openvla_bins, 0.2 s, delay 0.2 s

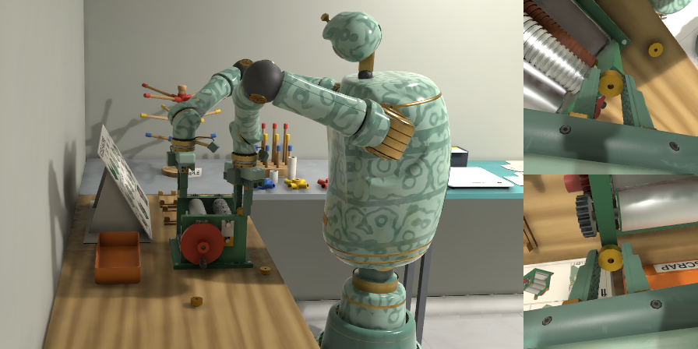R -224 48 2014, -5 97 24, 27 25 -93, 25. L -51 92 1878, -5 97 25, 67 22 -71, 25. Base. Camera 708, 5 -97 -25

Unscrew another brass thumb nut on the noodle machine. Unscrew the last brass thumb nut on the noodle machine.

128 127 127 127 140 131 84 128 128 128 128 140 131 84 128 128 128
